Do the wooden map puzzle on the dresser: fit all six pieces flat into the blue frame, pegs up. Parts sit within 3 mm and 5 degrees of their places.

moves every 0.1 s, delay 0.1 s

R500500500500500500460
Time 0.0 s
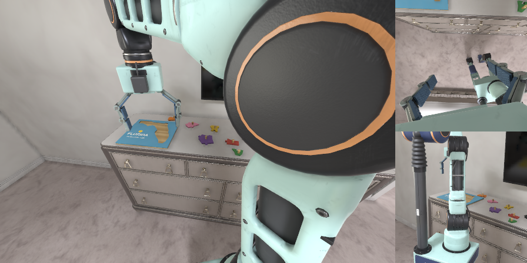C535 R465553335499600500599501515138e519502268

R502501501500501500460
R505503503500502500460
R514509508500506500460
R525517514500511500460
R537523520500516500460
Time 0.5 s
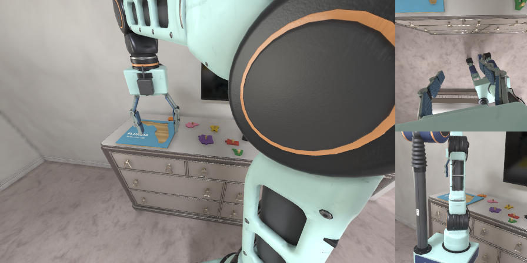C535 R469556338500600500600500508093e520502268

R543527523500519500460
R546529525500520500464
R547530526500520500500
R547530526500520499500
R547530526501520499500
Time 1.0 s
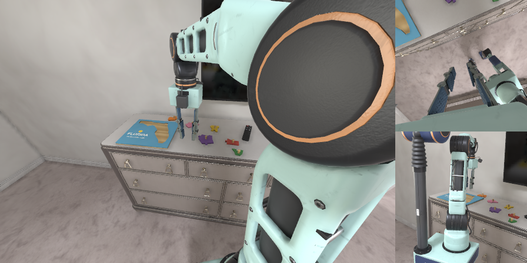C535 R493572351499600500596501473036e523502268

R547530526501520499500
R547530525501520499500
R546530526500520500500
R546530526500521500500
R547530527501521499500
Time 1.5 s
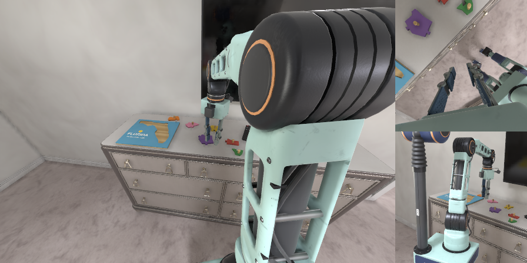C535 R519588366499600499578500438035e523504278

R546530526501520499500
R546529525501520499500
R547530526501521499500
R545529526501520500500
R544528525501519500500
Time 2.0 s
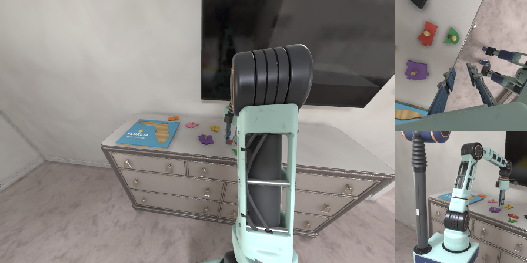C535 R545605380500600499548500413035e524510296

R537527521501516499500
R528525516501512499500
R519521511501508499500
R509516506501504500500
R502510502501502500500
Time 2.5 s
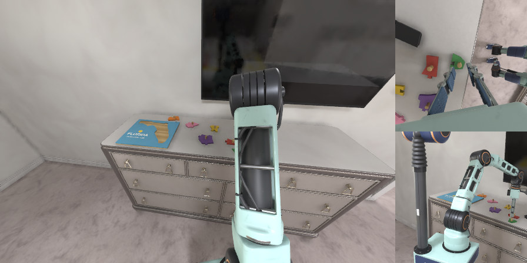C535 R561618389500600500526500404035e528520312

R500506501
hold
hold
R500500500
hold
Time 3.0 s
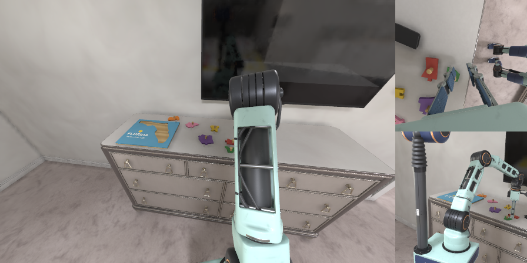C535 R561621389500600500525500403035e529521313

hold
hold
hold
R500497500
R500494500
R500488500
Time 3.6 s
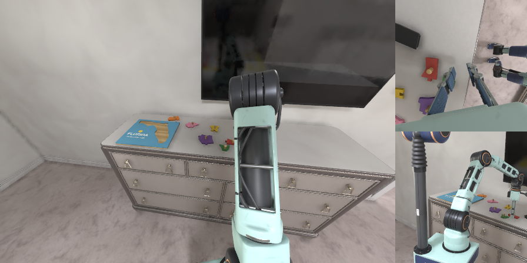C535 R561620389500600500525500403036e529521313

R500484500
R500482499
R500484499
R500490500
R500495500
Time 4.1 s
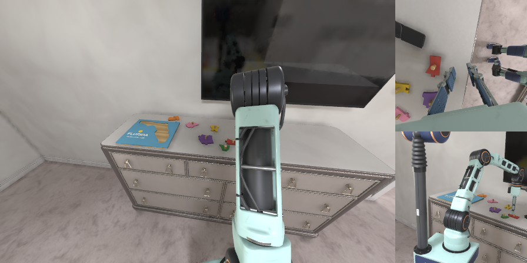C535 R561612389500600501525501403036e529519311

hold
hold
hold
B501501500
B503503500
B507507500
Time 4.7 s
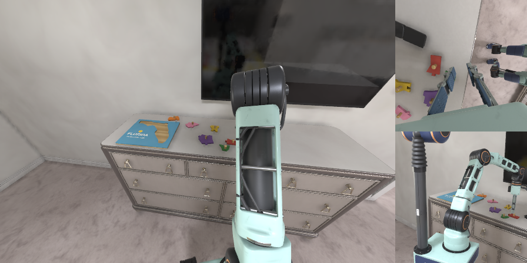C535 R561611389500600500525500403036e529519311

B511512500
B514515500
B518519500
B521522500
B523525500
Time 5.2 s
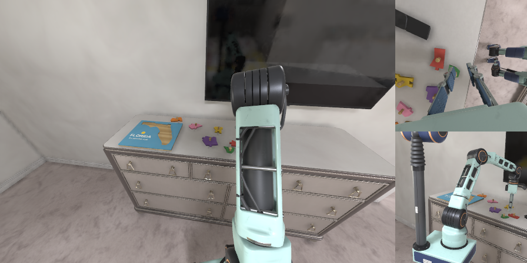C535 R561611389500600500525501403036e529519311

B526528500
B529530500
B531532500
B532534500
B533536499
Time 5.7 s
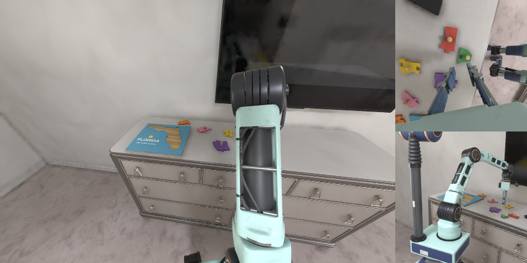C535 R561611389500600500525500403036e529519310

B534537499
B535537500
B536537500
B536538500
B536538500
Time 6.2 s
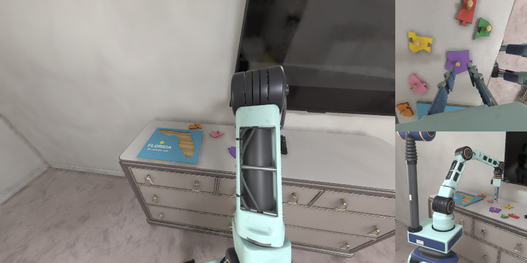C535 R561611389500600500525500403036e529519311

B534536500
B533535500
B532534500
B530532500
B527529500
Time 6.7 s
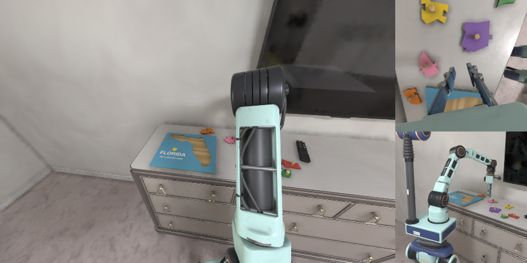C535 R561611389500600500525500403036e529519310

R501500500 B525527500
B522524500
B520521500
B516517500
B512513500
